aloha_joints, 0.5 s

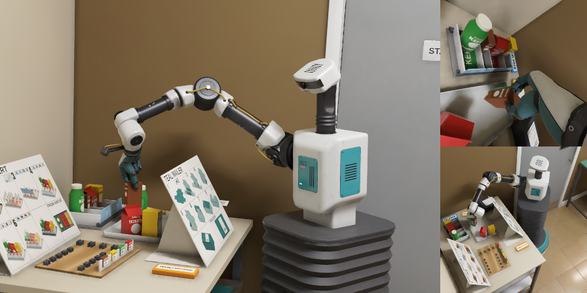R joints -35 140 71 -70 81 -93, 432 -518 1017, -31 8 -95, -11 -99 -5, 23, tips 15 28 124, 24 65 126, 6 66 125, -10 43 56, -22 41 51. Torso joints 286. Base. Camera 1442 1333 1470, -59 -79 -14, -80 59 5
[-0.609, 2.445, 1.239, -1.220, 1.416, -1.616, 0.24, 0.015, 0.028, 0.124, 0.024, 0.065, 0.126, 0.006, 0.066, 0.125, -0.010, 0.043, 0.056, -0.022, 0.041, 0.051, 0.286, 0.000, 0.000, 0.000]

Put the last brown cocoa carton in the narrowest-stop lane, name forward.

[-0.724, 2.450, 1.052, -1.034, 1.614, -1.451, 0.08, 0.017, 0.045, 0.120, 0.023, 0.055, 0.123, 0.006, 0.058, 0.122, -0.010, 0.044, 0.055, -0.021, 0.041, 0.051, 0.286, 0.000, 0.000, 0.000]
